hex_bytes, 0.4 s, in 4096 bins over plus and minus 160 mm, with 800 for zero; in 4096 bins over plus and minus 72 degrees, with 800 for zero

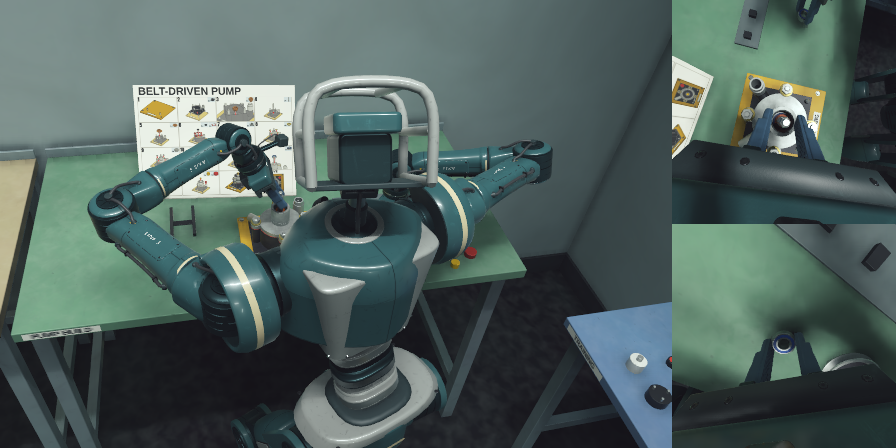R 216 1057 1136, 0 100 0, 53 -1 85, 30. L -68 931 1084, 48 87 11, 22 0 -98, 31. Base. Camera 1082, 5 68 73, 100 -7 0

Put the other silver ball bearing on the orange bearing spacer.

9EB6445257FF803800D056778DA4E47FF7EF7EF59E800800800
